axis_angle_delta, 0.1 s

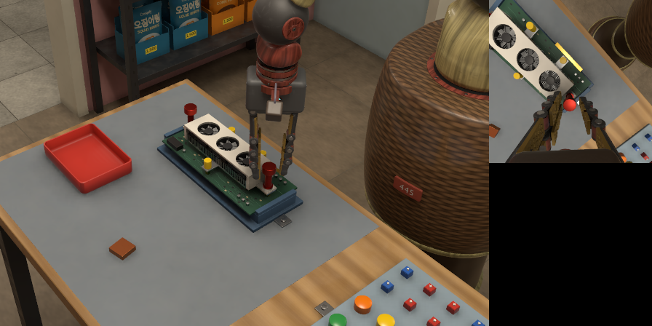R 427 -147 106, 0 0 -100, -68 73 0, 33. Camera 1139 458 885, -56 -52 -64, -70 71 3

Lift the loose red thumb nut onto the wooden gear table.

position: 0.1 0.0 0.0; rotation: 0.00 0.00 1.00 29.0; gripper: 1.3
